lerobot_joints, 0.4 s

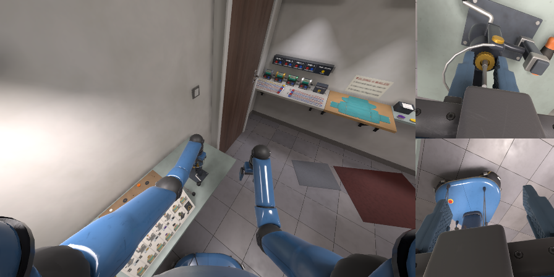R joints 1 14 101 0 -115 -1, 508 -224 233, 0 0 -100, 0 -100 0, 94. L joints -14 41 45 0 -86 166, 640 75 162, 0 0 -100, 47 88 0, 28. Torso joints 835. Base. Camera 111 2 962, 69 2 -72, 2 -100 0
{"right_j1.pos": 1.2, "right_j2.pos": 14.1, "right_j3.pos": 100.9, "right_j4.pos": 0.0, "right_j5.pos": -115.0, "right_j6.pos": -1.2, "right_grip.pos": 100, "left_j1.pos": -14.1, "left_j2.pos": 40.6, "left_j3.pos": 44.8, "left_j4.pos": 0.0, "left_j5.pos": -85.6, "left_j6.pos": 165.9, "left_grip.pos": 30, "t1.pos": 835.2, "forward.pos": 0.0, "left.pos": 0.0, "turn_left.pos": 0.0}

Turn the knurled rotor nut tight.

{"right_j1.pos": 1.2, "right_j2.pos": 14.0, "right_j3.pos": 100.9, "right_j4.pos": 0.0, "right_j5.pos": -115.0, "right_j6.pos": -1.2, "right_grip.pos": 100, "left_j1.pos": -14.1, "left_j2.pos": 41.0, "left_j3.pos": 42.7, "left_j4.pos": 0.0, "left_j5.pos": -83.9, "left_j6.pos": 168.0, "left_grip.pos": 30, "t1.pos": 835.2, "forward.pos": 0.0, "left.pos": 0.0, "turn_left.pos": 0.0}
